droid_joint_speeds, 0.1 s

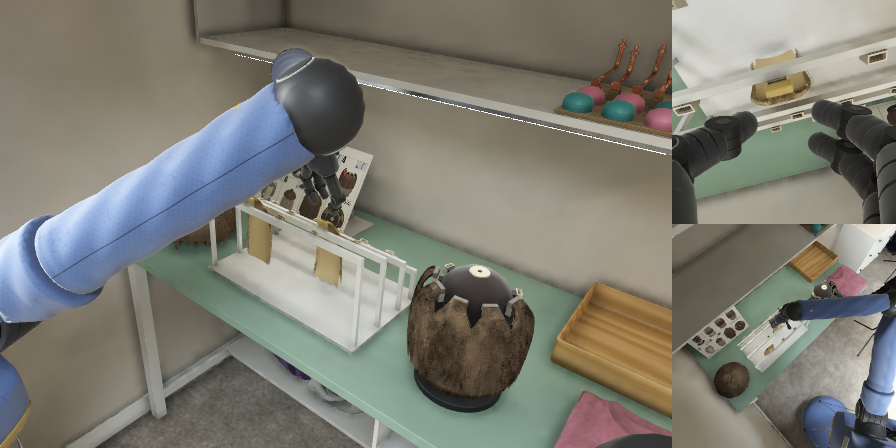R joints -10 124 11 106 -68 19 80, 679 -656 286, 26 -11 -96, 75 65 13, 44, tips 0 -34 176, 15 32 178, -15 33 178. Torso joints 508. Base. Camera -482 -799 850, 88 9 -47, 12 -99 5

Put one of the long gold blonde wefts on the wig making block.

[-0.06, -0.07, -0.03, 0.05, 0.06, -0.11, 0.03, 0.74, 0.000, 0.043, 0.001, 0.000, -0.031, 0.001, 0.000, -0.041, 0.001, -0.001, 0.000, 0.000, 0.00]
